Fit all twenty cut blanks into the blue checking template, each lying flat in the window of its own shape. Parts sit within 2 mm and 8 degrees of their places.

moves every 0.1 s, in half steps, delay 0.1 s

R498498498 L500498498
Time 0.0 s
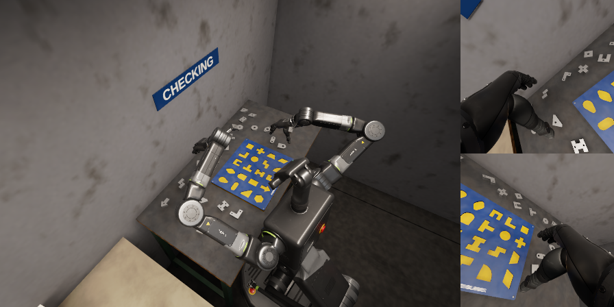C549 R559742487500600500424500565096t515488623i521606624m504606625r487607622l472604602e654701453 L466718437500600500576500435096t515512623i521394624m504394625r487393622l472396602e455697351

L498500498
R498500498e502494502 Le500496498
Re502488502 L498502498e499492496
Re503478504 Le499484494
R500500498e503474506 Le499482494
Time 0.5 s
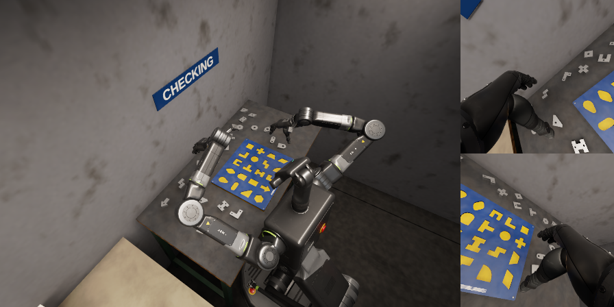C549 R559742488500600500424500565096t515488623i521606624m504606625r487607622l472604602e654700453 L466719437500600500576500435096t515512623i521394624m504394625r487393622l472396602e455696351

Re503468506 Le499478494
Re503466508 Le499476494
Re503464508 Le499474492
Re503464510 Le499472492
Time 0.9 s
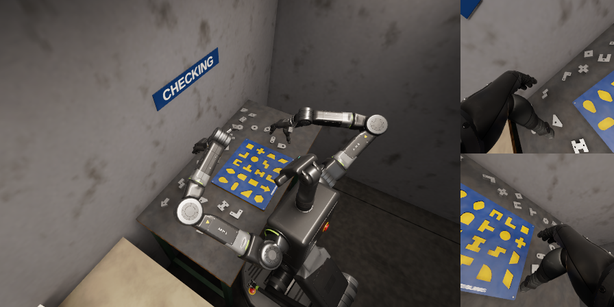C549 R559742488500600499424500565096t515488623i521606624m504606625r487607622l472604602e655694454 L466719437500600500576500435096t515512623i521394624m504394625r487393622l472396602e455692349

Re501464510 Le499472492
Re501466510 L498498498e499474494
R498498498e501468510 Le499474494
R498496498e500472512 Le499476496
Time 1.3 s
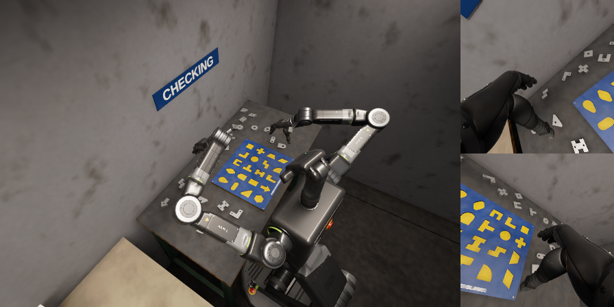C549 R559742488500600499424500565096t515488623i521606624m504606625r487607622l472604602e655686456 L466719437500600500576500435096t515512623i521394624m504394625r487393622l472396602e455685348

Re501476510 L498498498e499480496
R500496498e501482508 Le498484498
Re501490504
L500496498
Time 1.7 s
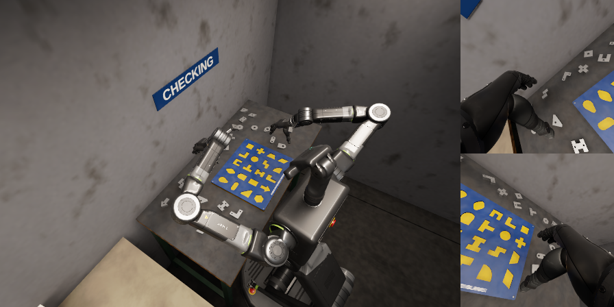C549 R559742488500600500424500565096t515488623i521606624m504606625r487607622l472604602e655682458 L466718437500600500576500435096t515512623i521394624m504394625r487393622l472396602e454682347

hold
hold
hold
hold
hold
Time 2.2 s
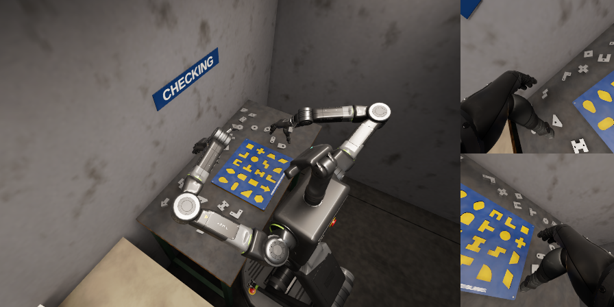C549 R559742488500600500424500565096t515488623i521606624m504606625r487607622l472604602e655682458 L466718437500600500576500435096t515512623i521394624m504394625r487393622l472396602e454682347

hold
Li501500500r500511501l500502501
Li502500500m501500500r500542494l502524507
Lm502500500r502564467l506554496
Li502500500r503553448l507562468
Lr502525453l504539454
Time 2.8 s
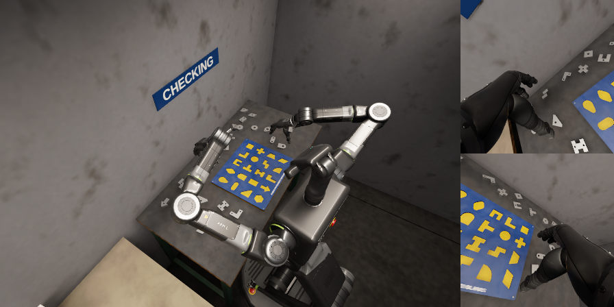C549 R559742488500600500424500565096t515488623i521606624m504606625r487607622l472604602e655682458 L466718437500600500576500435096t515512623i523395624m505394625r488435615l474421609e454682347

Ll502513465
Ll501500485
Li500502501r500500497l501500493
L491506495500498500500t500494501i500509501m500506500
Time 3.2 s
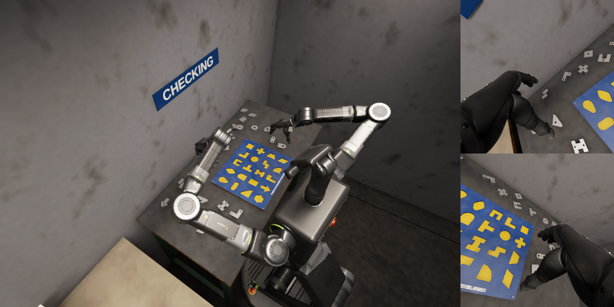C549 R559742488500600500424500565096t515488623i521606624m504606625r487607622l472604602e655682458 L466718437500600500576500435096t515512623i524395624m506394625r490460568l479461564e454682347

L479518491500492500500t500489501i500514501m500512500
L454542482500484500500t500489501i500512500m500512500
L431564475500476500500t500488500i500510499m500512500
L410584468500470500500t500488500i500504500m500512500
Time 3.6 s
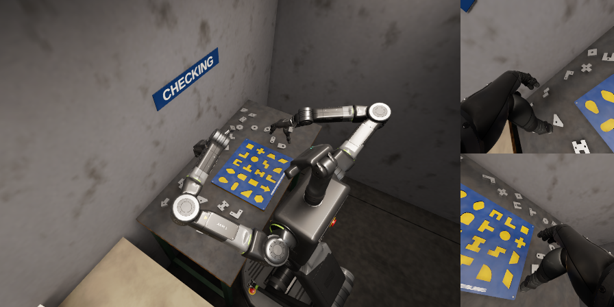C549 R559742488500600500424500565096t515488623i521606624m504606625r487607622l472604602e655682458 L462722436500600500579500438082t515503624i524408626m506404625r490460566l479461559e453684346

L402594467500466500500t500494500i500505500m500505500e479544475
L400594466502464500500t500494500i500504500m500505500e483542479
L400594466502464500500t500496500m500501500e485542480
L400596464500464500500t500489500i500505500m500505500r500499498l500499498
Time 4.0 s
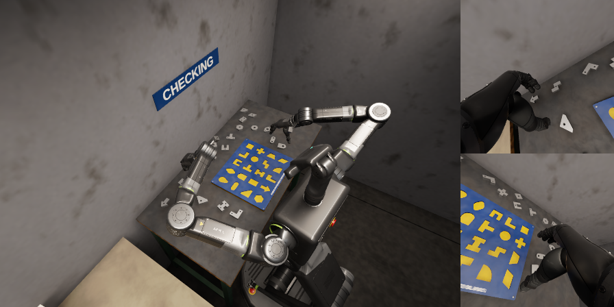C549 R559742487500600500424500565096t515488623i521606624m504606625r487607622l472604602e655682458 L444739430500600500590500456064t515493624i524415625m506413625r490460566l479461559e449692341

L400596464500466500500t500498500i500502500m500502500r500499500l500499500
L398596464500464502500t500502500i500499500l500500501
L400594464500464502500i500498500r500500501
L400596464500464502500t500503500
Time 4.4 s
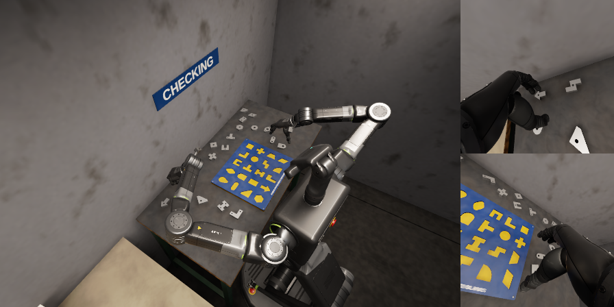C549 R559742488500600500424500565096t515488623i521606624m504606625r487607622l472604602e655682458 L422760423500600500598500482057t515489624i524417625m506417625r490460566l478461559e446705339

L402594465502466500500e500546516
L406588467502466500500
L413574470502470502500
L434560477500476502500
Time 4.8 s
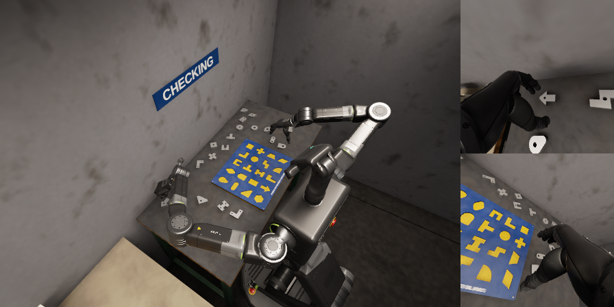C549 R559742488500600500424500565096t515488623i521606624m504606625r487607622l472604602e655681458 L404778417501600500600499505059t515490624i524416625m506417625r490460566l478461560e447714343

L456542484500484502500
L477524493
L491510495
hold
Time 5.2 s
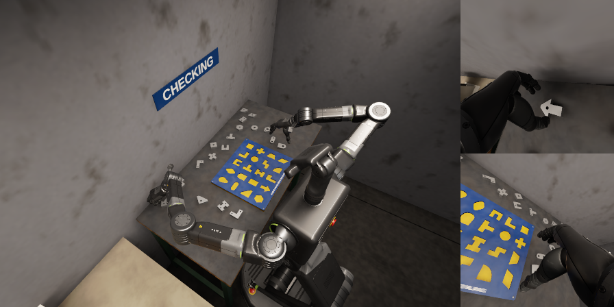C549 R559742488500600500424500565096t515488623i521606624m504606625r487607622l472604602e655681458 L396785415500600500599500514059t515490624i524416625m506417625r490460566l478461560e448718346

hold
L500498498500498500500
hold
hold
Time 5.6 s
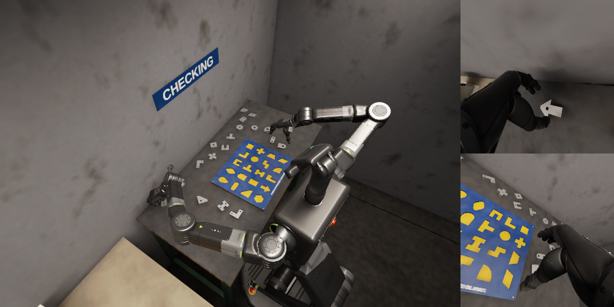C549 R559742488500600500424500565096t515488623i521606624m504606625r487607622l472604602e655681458 L396786415500600500599500515059t515490624i524416625m506417625r490460566l478461560e448718346

L506502497
L511504493
L509504493
L503500494502498500500
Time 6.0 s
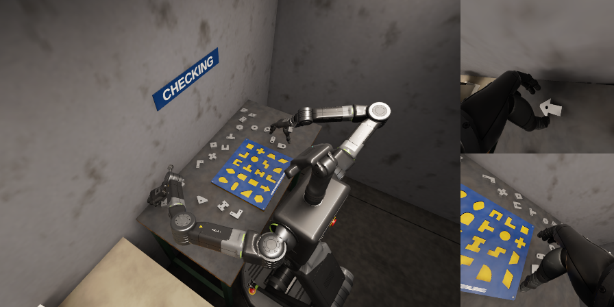C549 R559742488500600500424500565096t515488623i521606624m504606625r487607622l472604602e655681458 L397787414500600500599500515059t515490624i524416625m506417625r490460566l478461560e448718345

hold
L500498498
hold
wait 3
L501496496
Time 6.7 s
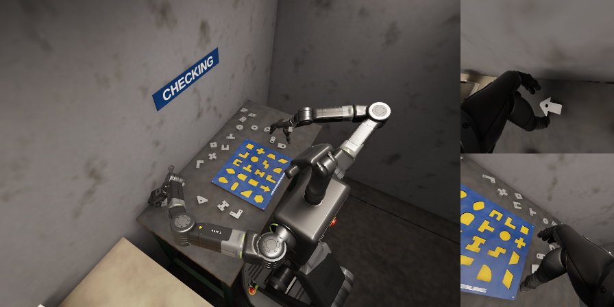C549 R559742488500600500424500565096t515488623i521606624m504606625r487607622l472604602e655681458 L397787414500600500599500516059t515490624i524416625m506417625r490460566l478461560e448718345

hold
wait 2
L500500498
L500504498
L500506498
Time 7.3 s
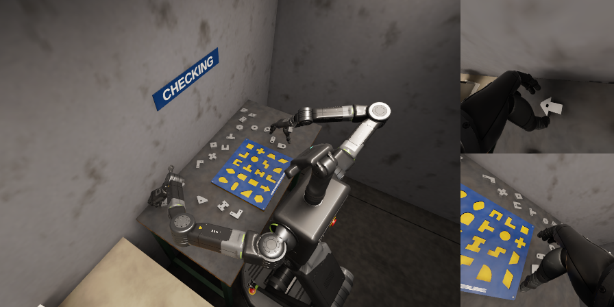C549 R559742488500600500424500565096t515488623i521606624m504606625r487607622l472604602e655681458 L397787414500600500599500516059t515490624i524416625m506417625r490460566l478461560e447718345

L500510498
L500510498
L500512498
L500510498
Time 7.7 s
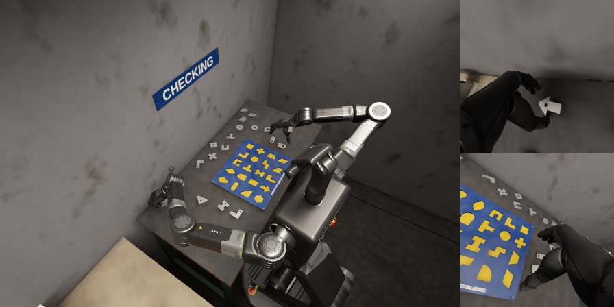C549 R559742488500600500424500565096t515488623i521606624m504606625r487607622l472604602e655681458 L397788414500600500599500515059t515490624i524416625m506417625r490460566l478461560e448719345

L500512498
L500512498
L500512498
L500510498
